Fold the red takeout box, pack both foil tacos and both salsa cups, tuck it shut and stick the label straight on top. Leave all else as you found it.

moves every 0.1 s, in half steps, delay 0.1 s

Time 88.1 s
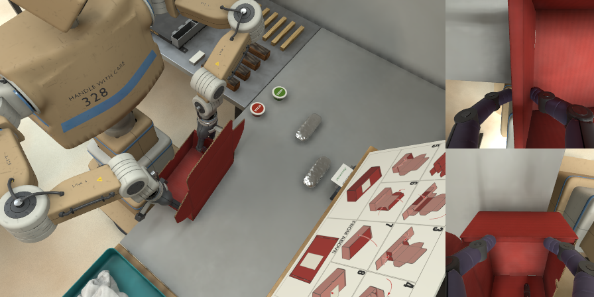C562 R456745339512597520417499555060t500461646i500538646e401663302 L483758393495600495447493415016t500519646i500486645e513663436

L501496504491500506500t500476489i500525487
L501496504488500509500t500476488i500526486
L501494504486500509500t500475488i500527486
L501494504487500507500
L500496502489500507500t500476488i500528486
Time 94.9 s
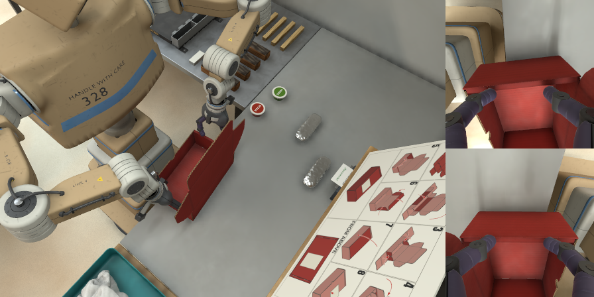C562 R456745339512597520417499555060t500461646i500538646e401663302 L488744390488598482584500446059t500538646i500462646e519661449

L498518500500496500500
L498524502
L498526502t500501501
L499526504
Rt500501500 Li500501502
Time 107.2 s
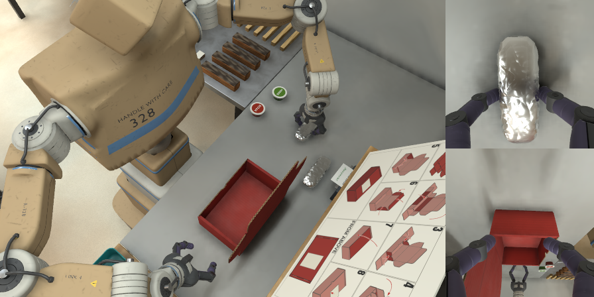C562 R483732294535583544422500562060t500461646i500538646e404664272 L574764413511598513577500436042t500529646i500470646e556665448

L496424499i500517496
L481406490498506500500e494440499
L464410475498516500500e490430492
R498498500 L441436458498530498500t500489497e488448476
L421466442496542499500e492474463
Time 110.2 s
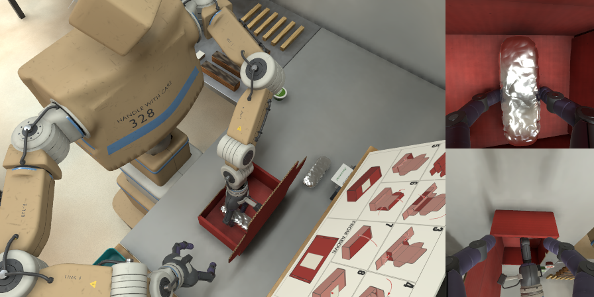C562 R483732294535583544422500562060t500461646i500538646e404664272 L508763331503597476438483423044t500532646i500471645e522665392

Lt500505500i500490502
Lt500503500i500489502
Lt500501500i500487502
Lt500499500i500486503
Li500485503
Li500484503
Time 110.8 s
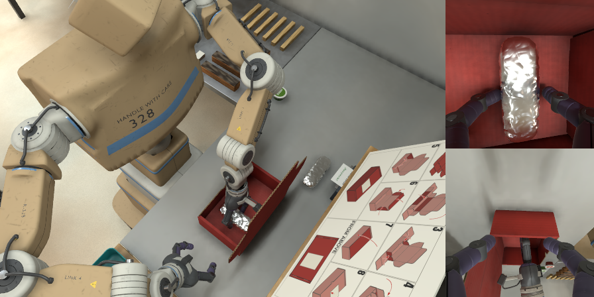C562 R483732294535583544422500562060t500461646i500538646e404664272 L507762330503597475438482423050t500536646i500469645e522665392

Li500483502
Li500482502
Li500481502
Li500481502
L504500509i500480502
L504490509i500479502
L504460507i500481502
L504426507t500507500i500481499
L505404513t500519500
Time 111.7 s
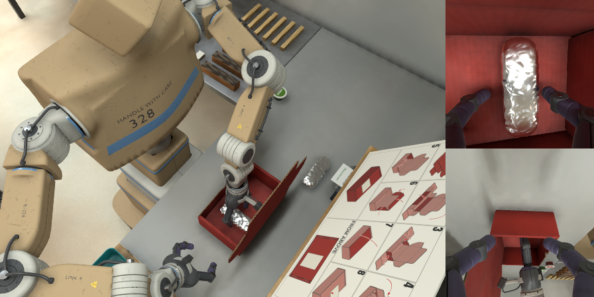C562 R483732294535583544422500562060t500461646i500538646e404664272 L508757331503597475438482423071t500536646i500449648e524658393

L510402525502494502500t500521500i500494499
L524428554505474505500i500499500
L539464584506456507500i500501500
L546486598508448507500
L548494604508446508500
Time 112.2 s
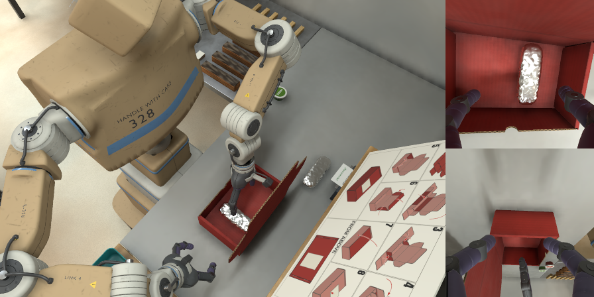C562 R483732294535583544422500562060t500461646i500538646e404664272 L514739344505597478457482411100t500558646i500441647e535647405

L545496603508448508500
L545496603508448508500
L555500598510444508500
L565506590510440508500
L579514570508438508500
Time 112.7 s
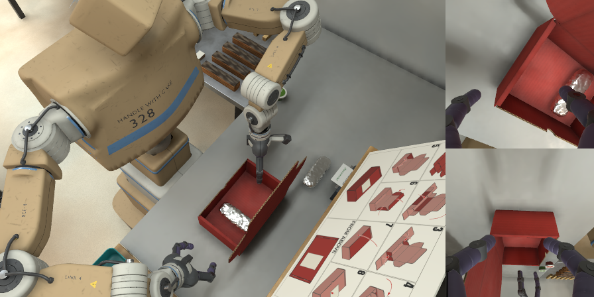C562 R483732294535583544422500562060t500461646i500538646e404664272 L528739370507599487506486401100t500559646i500442647e548648424

L592522547508440508500
L601528521508442508500
L601532502508446507500e502526489
L601532492505448505500e493526471
L596530489505452505500
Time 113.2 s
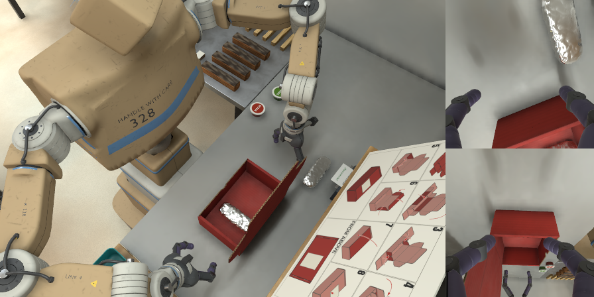C562 R483732294535583544422500563060t500461646i500538646e404664272 L554747377503600497557496418100t500559646i500442647e551655428

L582526490505460503500
L560518493502470500500
L532508497500484498500
L508500500
hold
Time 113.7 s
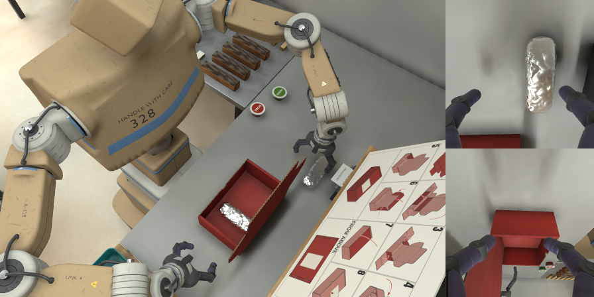C562 R483732294535583544422500562060t500461646i500538646e404664272 L570752375500600500578500437100t500559646i500442647e548661421

hold
L503514497500500500500
L509532494
L509540494
L507538494
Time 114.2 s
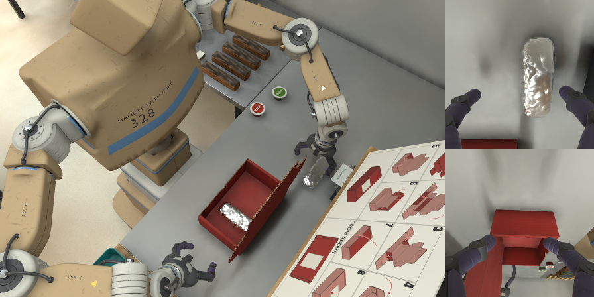C562 R483732294535583544422500562060t500461646i500538646e404664272 L572757373500600500578501437100t500559646i500442647e547665417

L502532500
L498522502
L499512504
hold
hold
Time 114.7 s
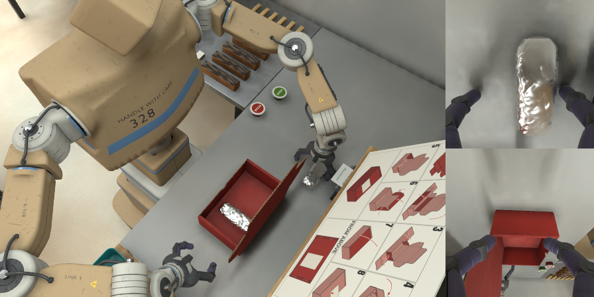C562 R483732294535583544422500562060t500461646i500538646e404664272 L573764373500600500578500437100t500558646i500442647e545670415

Lt500493500i500505500
hold
Lt500495500i500505500
Lt500499500i500505500
Li500505500
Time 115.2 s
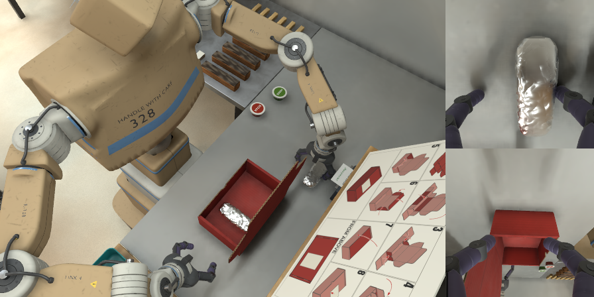C562 R483732294535583544422500562060t500461646i500538646e404664272 L573764373500600500578500437088t500552646i500448647e545670415

Lt500499500i500505500
Lt500497500i500505500
Lt500496500i500505500
Lt500501500i500505500
Li500505500
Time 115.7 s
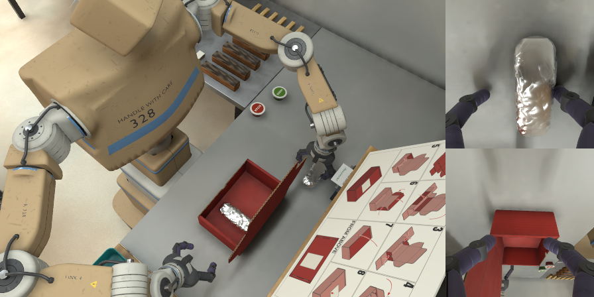C562 R483732294535583544422500562060t500461646i500538646e404664272 L573764373500600500578500437078t500550646i500455647e545670415

Li500505500
Li500505500
Li500505500
Li500505500
Li500505500
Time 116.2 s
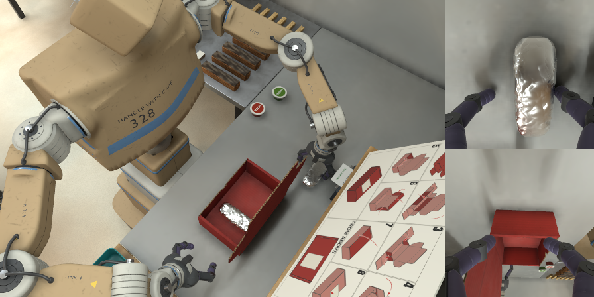C562 R483732294535583544422500562060t500461646i500538646e404664272 L573764373500600500578500437073t500552646i500462647e545670415

Li500505500
Li500505500
Li500505500
Li500505500
Li500505500
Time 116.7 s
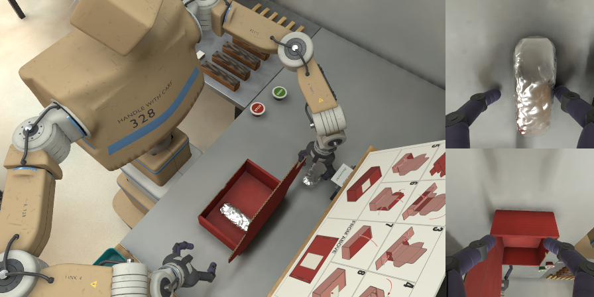C562 R483732294535583544422500562060t500461646i500538646e404664272 L573764373500600500578500437066t500552646i500469647e545670415

Li500505500
Li500505500
Li500505500
Li500505500
Li500505500
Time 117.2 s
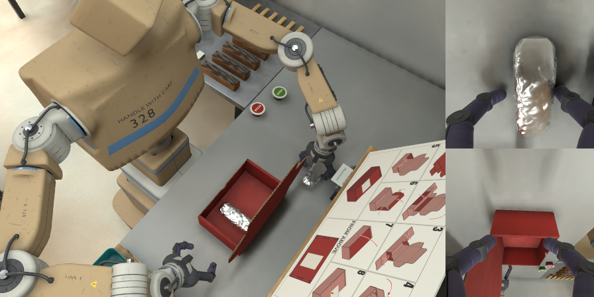C562 R483732294535583544422500562060t500461646i500538646e404664272 L573764373500600500578500437059t500552646i500477647e545670415

Li500505500
Li500505500
Li500505500
Li500505500
Li500505500
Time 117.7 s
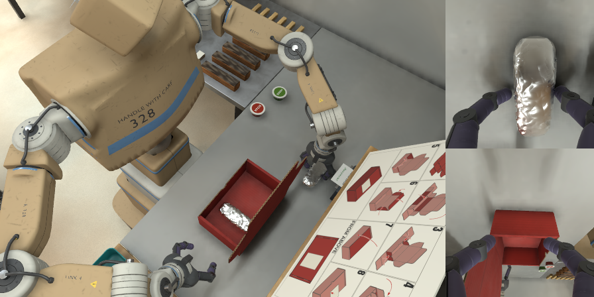C562 R483732294535583544422500562060t500461646i500538646e404664272 L573764373500600500578500437052t500552646i500484647e545670415

Li500505500
Li500505500
Li500506500
Lt500494500i500504498
Lt500489500i500507496
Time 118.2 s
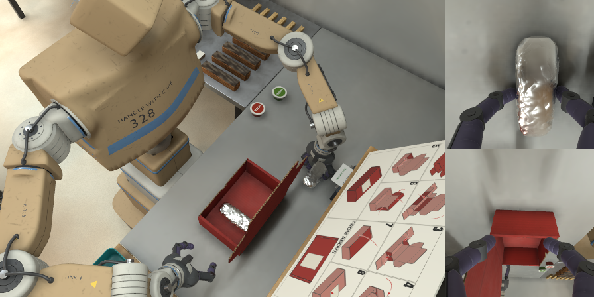C562 R483732294535583544422500562060t500461646i500538646e404664272 L572764373500600500578500437045t500552646i500490647e545670415

Lt500486499i500512493
Lt500487499i500516492
Lt500488499i500518492
Lt500489500
hold
Li500516493
hold
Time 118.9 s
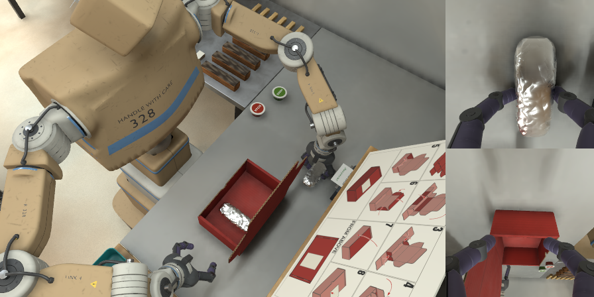C562 R483732294535583544422500562060t500461646i500538646e404664272 L572764373500600500578500437040t500547646i500490646e545670415

hold
hold
L497496507
hold
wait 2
L486462511
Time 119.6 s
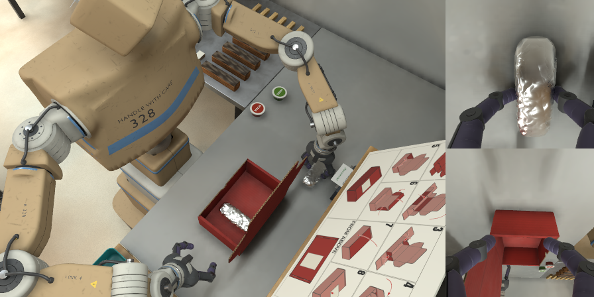C562 R483732294535583544422500562060t500461646i500538646e404664272 L573764373500600500578500437040t500547646i500490646e546669416

L470430521500504500500
L447426530500522498500
L428438536501540496500
L415446541503552493500
L409452541503556495500
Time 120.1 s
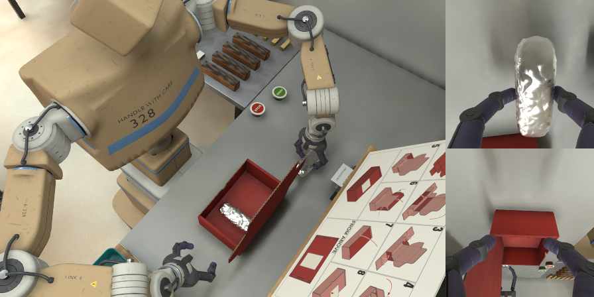C562 R483732294535583544422500562060t500461646i500538646e404664272 L561749379504600499564497423040t500547646i500490646e552655430

L412458530501558496500
L417462514501558496500e492462500
L425468494503558495500
L432476472503558495500
L441484448503556493500
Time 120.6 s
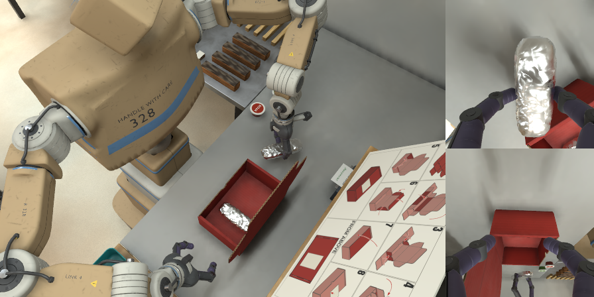C562 R483732294535583544422500562060t500461646i500538646e404664272 L539739382509600497515496401040t500547646i500490646e549646428

L447488430501556494500
L451490417501558494500
L455494410501558494500
L456496405499556494500
L460500411499554494500
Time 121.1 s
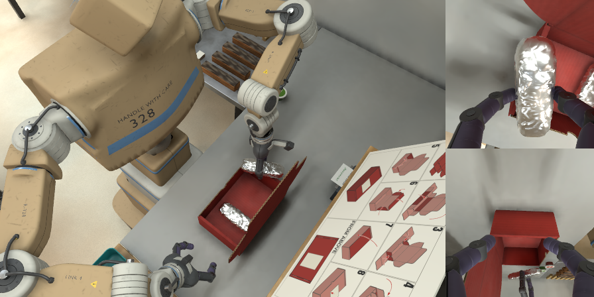C562 R483732294535583544422500562060t500461646i500538646e404664272 L526738361513599494462499407040t500547646i500490646e536645407

L468526431497542495500
L480556457497528497500
L494580481498514498500
L500592498
L501580506
